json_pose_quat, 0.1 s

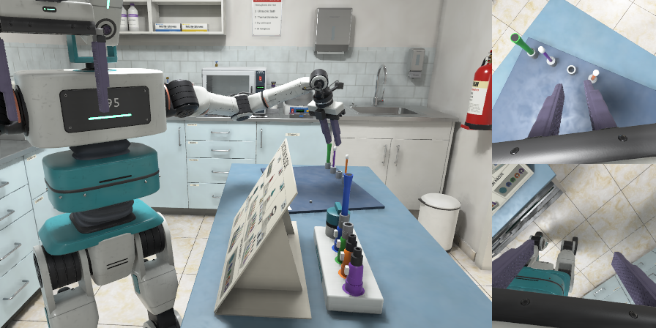R 345 -140 405, 0 0 -100, 0 -100 0, 128. L 174 820 178, -1 43 -90, 100 3 0, 33. Base. Camera 1002 -264 495, -75 59 -30, 62 79 1
{"right": {"position": [0.345, -0.140, 0.405], "rotation": [0.000, -1.000, 0.000, 0.000], "gripper": 0.128}, "left": {"position": [0.174, 0.820, 0.178], "rotation": [0.159, -0.678, -0.701, -0.154], "gripper": 0.033}, "base": [0.000, 0.000, 0.000]}

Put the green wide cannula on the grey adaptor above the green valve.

{"left": {"position": [0.135, 0.855, 0.168], "rotation": [0.165, -0.663, -0.714, -0.153]}}
